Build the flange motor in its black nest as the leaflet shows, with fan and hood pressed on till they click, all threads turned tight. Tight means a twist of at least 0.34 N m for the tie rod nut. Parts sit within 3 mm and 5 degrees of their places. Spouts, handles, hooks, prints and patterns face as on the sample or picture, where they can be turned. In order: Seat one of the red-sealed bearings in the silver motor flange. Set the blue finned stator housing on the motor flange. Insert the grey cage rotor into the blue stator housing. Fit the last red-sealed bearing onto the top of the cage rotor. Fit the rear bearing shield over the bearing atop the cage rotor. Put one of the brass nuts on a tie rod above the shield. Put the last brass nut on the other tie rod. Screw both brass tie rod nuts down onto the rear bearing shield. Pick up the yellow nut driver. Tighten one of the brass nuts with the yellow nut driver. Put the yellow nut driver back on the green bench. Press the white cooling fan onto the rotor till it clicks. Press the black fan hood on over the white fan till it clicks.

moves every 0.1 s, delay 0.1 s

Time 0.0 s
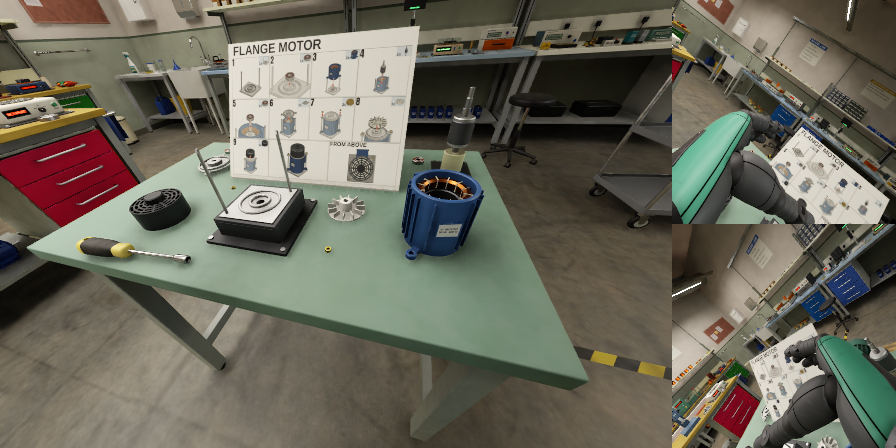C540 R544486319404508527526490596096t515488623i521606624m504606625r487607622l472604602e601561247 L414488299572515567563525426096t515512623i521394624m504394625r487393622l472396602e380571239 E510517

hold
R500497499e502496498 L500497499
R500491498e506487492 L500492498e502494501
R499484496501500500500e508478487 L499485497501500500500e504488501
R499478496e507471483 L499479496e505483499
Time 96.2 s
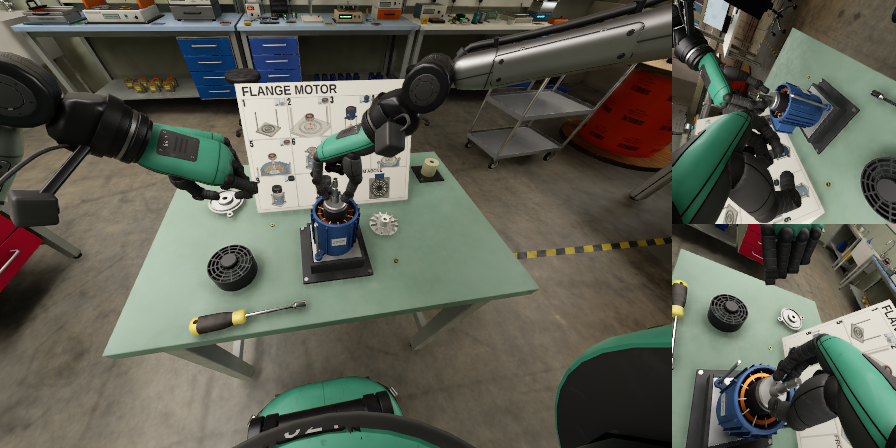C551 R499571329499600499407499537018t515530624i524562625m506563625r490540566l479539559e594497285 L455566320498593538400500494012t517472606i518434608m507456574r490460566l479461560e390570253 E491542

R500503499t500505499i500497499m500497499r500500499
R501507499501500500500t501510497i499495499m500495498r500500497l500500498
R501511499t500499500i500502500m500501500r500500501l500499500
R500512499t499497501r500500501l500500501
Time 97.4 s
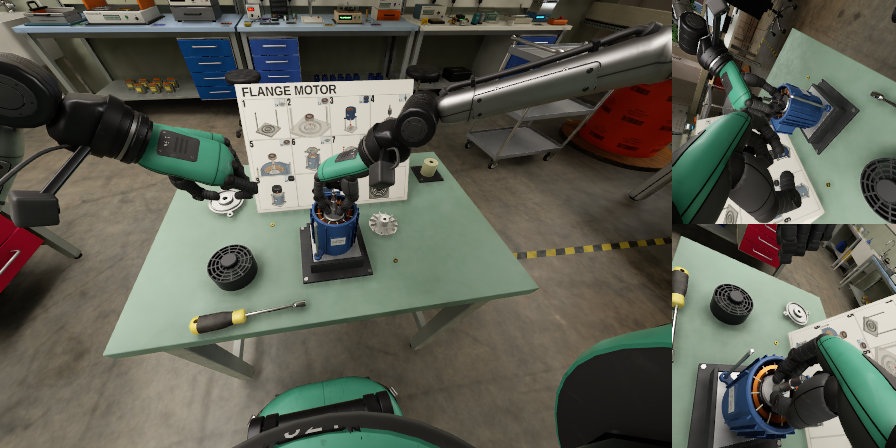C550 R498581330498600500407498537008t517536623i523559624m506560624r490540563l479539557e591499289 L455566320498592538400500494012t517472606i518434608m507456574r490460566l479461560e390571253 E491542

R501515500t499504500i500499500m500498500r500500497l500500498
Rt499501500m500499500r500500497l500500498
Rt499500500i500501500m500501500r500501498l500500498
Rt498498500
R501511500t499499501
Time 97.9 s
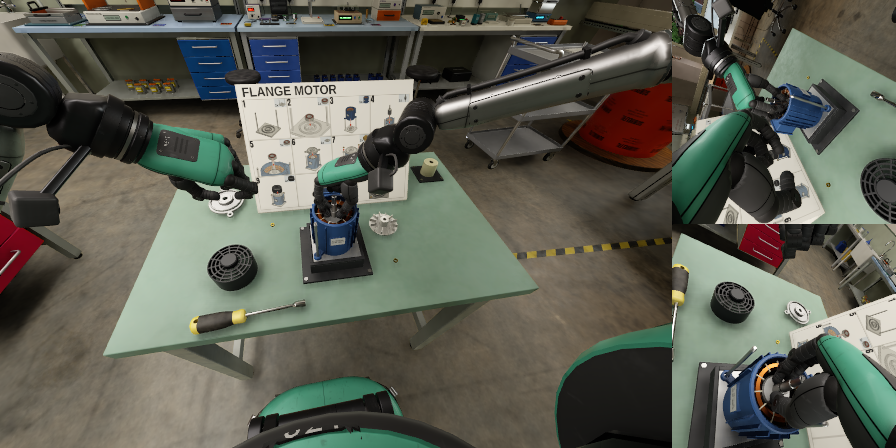C550 R498583330498600500407498537009t517535622i523559624m506559624r490541559l479540554e591499289 L455566320498592538400500494012t517472606i518434608m507456574r490460566l479461560e390571253 E491542

R501506500t500500501m500500501l500500501
R501499500r500499501
R501488500t500498500i500501500m500501500
R500476500t500498500i500502500m500502500
R499468499t500498499i500503500m500503499
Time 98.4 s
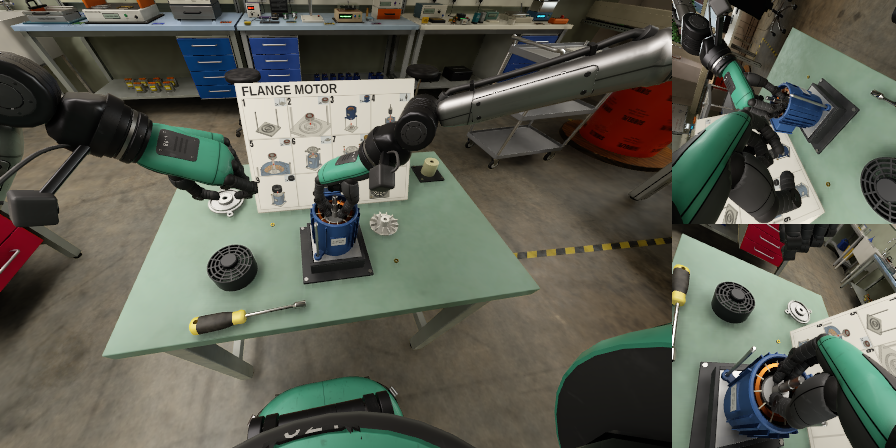C551 R499580329499600500407499537011t517534623i523560624m506560624r491540560l478540554e593498287 L455566319498593538400500494012t517472606i518434608m507456574r490460566l479461560e390570252 E491542

R499467499t500497501i500504501m500505501r500500502l500500501
R499467500t499496501i500504501l501499503
R500469500t499496502m500503501
R500475500t499497501i501502500r500500502l501499503
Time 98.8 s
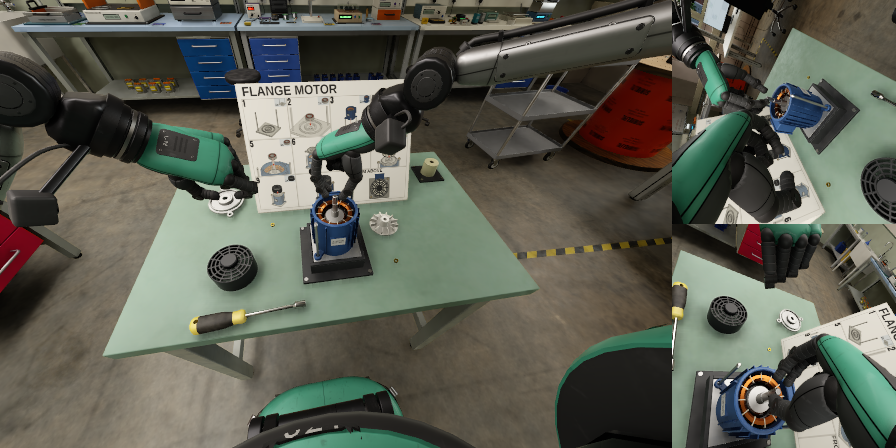C550 R498566329499600500407499537020t516530624i523564625m506565625r491540561l479539556e595496284 L455566320498593538400500494012t517472606i518434608m507456574r490460566l479461560e390570253 E491542

R500483500t499498500r500500502l500500502
R500491500
R500497500t500499500i500501500r500500502l500500501
Rt500499500l500500501
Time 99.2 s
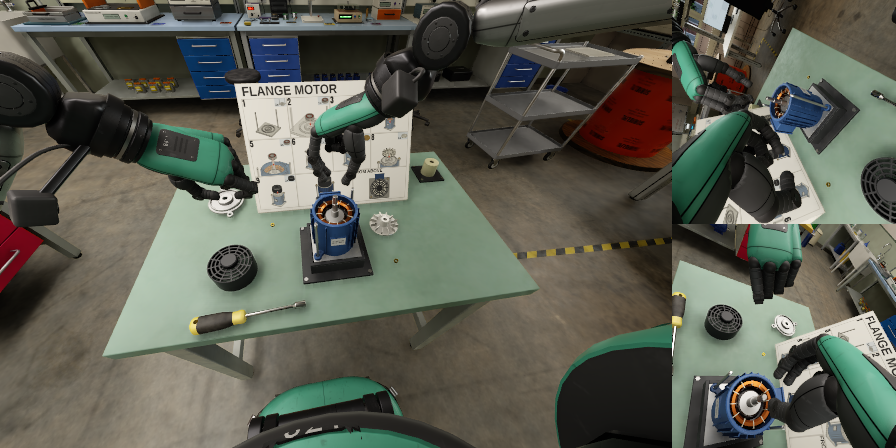C550 R498560329499600500407499537023t515528624i524566625m506566625r491540564l479539559e595495283 L455566320498593538400500494012t517472606i518434608m507456574r490460566l479461560e390571253 E491542

Rr499500502
hold
hold
R500501500
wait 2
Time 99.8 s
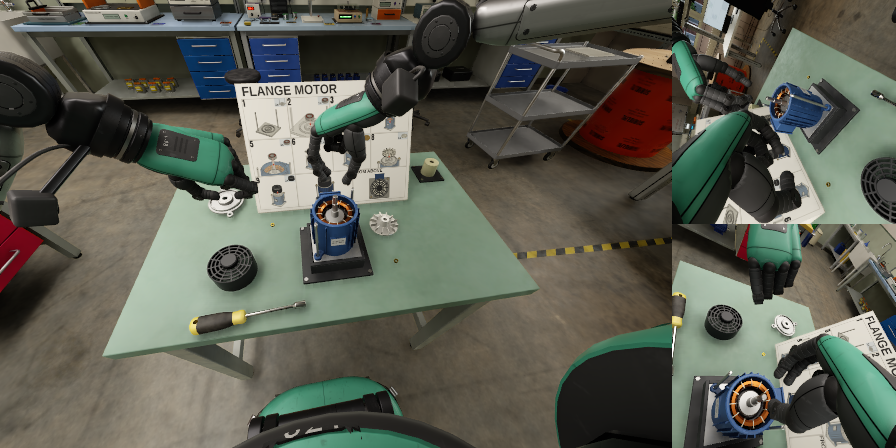C551 R498560329499600500407499537024t515527624i524567625m506566625r490540566l479539560e595495283 L455566320498593538400500494012t517472606i518434608m507456574r490460566l479461560e390570253 E491542

hold
R500500500 B500499503
B500497514
B501493528
B502489543
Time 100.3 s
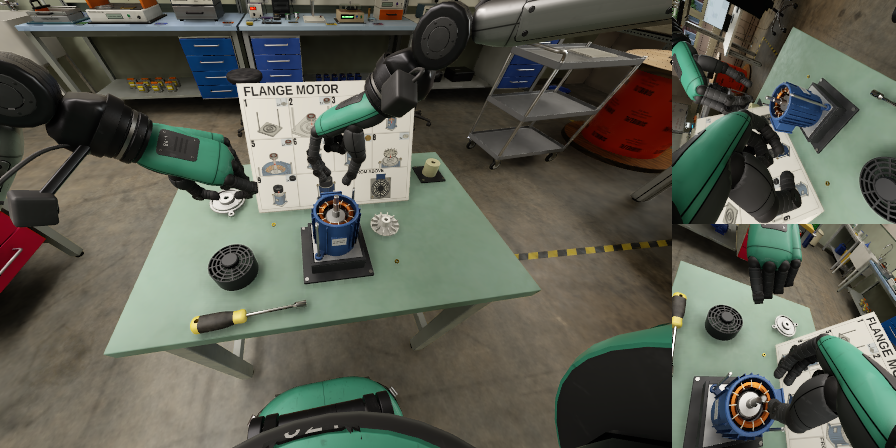C551 R498560329499600500407499537024t515527624i524567625m506566625r490540566l479539560e595495284 L455566320498593538400500494012t517472606i518434608m507456574r490460566l479461560e390571251 E491542

B502486555
B503485565
B503483571
B503482574
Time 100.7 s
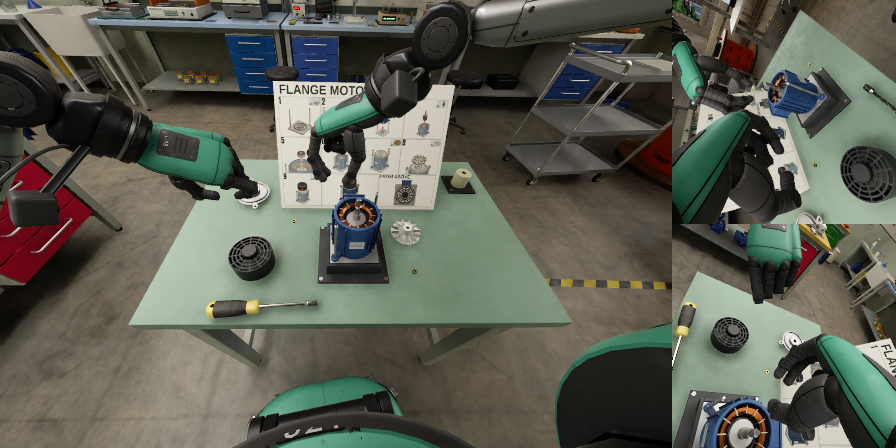C550 R498560329498600500407499537024t515527624i524567625m506566625r490540566l479539560e594495286 L455566320498593538400500494012t517472606i518434608m507456574r490460566l479461560e390571250 E491542

B503482573
B503483569
B503485562
R500500500 B502488553
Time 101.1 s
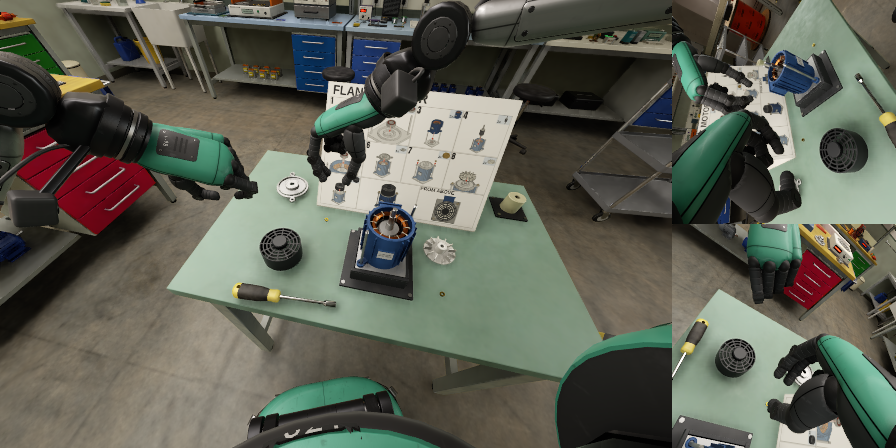C551 R498560329499600500407499537024t515527624i524567625m506566625r490540566l478539560e594495285 L455566320498593538400500494012t517472606i518434608m507456574r490460566l479461560e390571250 E491542

B502491541
B501494526
B500497511
hold
